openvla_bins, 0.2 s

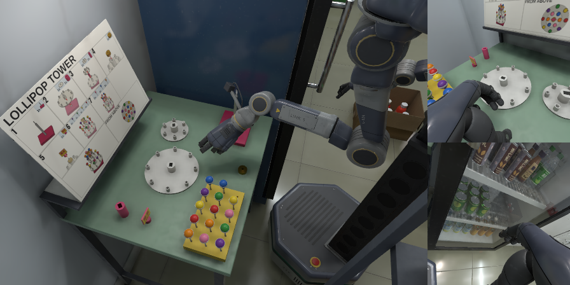R 561 -162 1206, 2 63 78, -66 -58 48, 96, tips 15 -12 123, 21 106 124, 4 106 125, -13 107 122, -28 104 102. L -12 -1 994, -30 30 90, 72 -55 42, 42, tips 15 -18 124, 24 -75 125, 7 -75 125, -10 -40 63, -21 -39 59. Base. Camera 1652, -1 -63 -78

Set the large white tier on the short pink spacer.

128 128 128 128 128 128 255 128 128 128 128 128 128 128 128 128 128 128 128 128 128 128 92 146 117 131 117 122 112 128 128 128 128 128 128 128 128 128 128 128 129 128 128 128 128 128 128
